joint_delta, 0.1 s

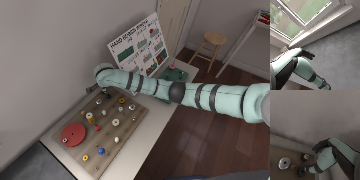R joints 30 42 8 74 37 -105 91, 515 -576 68, -1 0 -100, 33 -94 -1, 47, tips 13 9 105, 20 69 106, 5 69 106. L joints 68 -16 26 107 42 -162 56, 538 158 318, 0 0 -100, -100 0 0, 81, tips 13 10 103, 18 -89 104, 3 -90 105. Torso joints 266. Base. Camera 402 -136 612, -7 -60 -79, -100 8 3

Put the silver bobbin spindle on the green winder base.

R517507489457482537496501t500499500i500499500m500500500 L501499501501500498500500
